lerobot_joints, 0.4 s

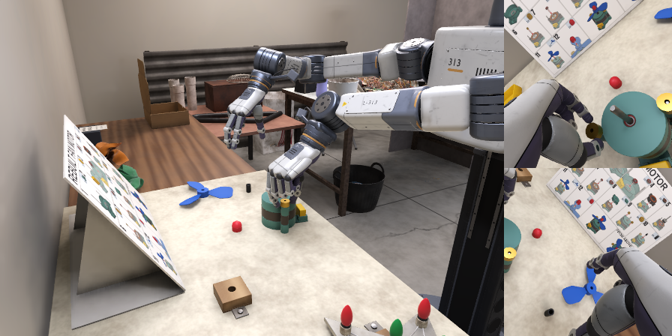R joints 70 64 -63 105 71 -65 20, 581 -289 161, 1 0 -100, 94 34 1, 96, tips 15 -11 124, 23 104 125, 7 104 126, -10 40 66, -21 38 59. L joints 90 10 -102 89 52 -74 88, 590 -58 84, 0 0 -100, -100 1 0, 13, tips 16 -27 124, 15 -66 125, 6 -44 69, -9 -40 61, -21 -39 55. Torso joints 667. Base. Camera 942 578 462, -37 -85 -38, -92 40 -2
{"right_j1.pos": 69.8, "right_j2.pos": 63.8, "right_j3.pos": -63.1, "right_j4.pos": 105.2, "right_j5.pos": 71.5, "right_j6.pos": -65.1, "right_j7.pos": 20.3, "right_grip.pos": 100, "right_thumb_x.pos": 14.9, "right_thumb_y.pos": -10.5, "right_thumb_z.pos": 123.6, "right_index_x.pos": 23.3, "right_index_y.pos": 104.4, "right_index_z.pos": 124.8, "right_middle_x.pos": 6.8, "right_middle_y.pos": 104.5, "right_middle_z.pos": 125.7, "right_ring_x.pos": -10.0, "right_ring_y.pos": 40.2, "right_ring_z.pos": 65.8, "right_little_x.pos": -21.4, "right_little_y.pos": 38.5, "right_little_z.pos": 59.2, "left_j1.pos": 90.3, "left_j2.pos": 9.7, "left_j3.pos": -102.1, "left_j4.pos": 89.1, "left_j5.pos": 52.4, "left_j6.pos": -73.7, "left_j7.pos": 88.5, "left_grip.pos": 14, "left_thumb_x.pos": 15.7, "left_thumb_y.pos": -27.0, "left_thumb_z.pos": 124.2, "left_index_x.pos": 15.4, "left_index_y.pos": -66.5, "left_index_z.pos": 125.4, "left_middle_x.pos": 6.5, "left_middle_y.pos": -43.9, "left_middle_z.pos": 69.0, "left_ring_x.pos": -9.2, "left_ring_y.pos": -39.8, "left_ring_z.pos": 60.7, "left_little_x.pos": -21.3, "left_little_y.pos": -38.9, "left_little_z.pos": 55.1, "t1.pos": 667.3, "forward.pos": 0.0, "left.pos": 0.0, "turn_left.pos": 0.0}

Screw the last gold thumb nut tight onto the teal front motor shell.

{"right_j1.pos": 70.2, "right_j2.pos": 63.7, "right_j3.pos": -63.0, "right_j4.pos": 105.2, "right_j5.pos": 71.7, "right_j6.pos": -65.5, "right_j7.pos": 20.3, "right_grip.pos": 100, "right_thumb_x.pos": 15.0, "right_thumb_y.pos": -10.1, "right_thumb_z.pos": 123.5, "right_index_x.pos": 23.3, "right_index_y.pos": 104.4, "right_index_z.pos": 124.9, "right_middle_x.pos": 6.8, "right_middle_y.pos": 104.7, "right_middle_z.pos": 125.7, "right_ring_x.pos": -10.1, "right_ring_y.pos": 40.3, "right_ring_z.pos": 65.6, "right_little_x.pos": -21.1, "right_little_y.pos": 38.5, "right_little_z.pos": 59.2, "left_j1.pos": 89.2, "left_j2.pos": -0.3, "left_j3.pos": -100.5, "left_j4.pos": 78.1, "left_j5.pos": 56.8, "left_j6.pos": -93.4, "left_j7.pos": 111.9, "left_grip.pos": 9, "left_thumb_x.pos": 14.6, "left_thumb_y.pos": -29.2, "left_thumb_z.pos": 124.2, "left_index_x.pos": 15.4, "left_index_y.pos": -62.0, "left_index_z.pos": 125.5, "left_middle_x.pos": 6.5, "left_middle_y.pos": -43.9, "left_middle_z.pos": 74.4, "left_ring_x.pos": -10.2, "left_ring_y.pos": -39.8, "left_ring_z.pos": 66.2, "left_little_x.pos": -21.3, "left_little_y.pos": -38.9, "left_little_z.pos": 59.5, "t1.pos": 664.0, "forward.pos": 0.1, "left.pos": 0.0, "turn_left.pos": 0.0}
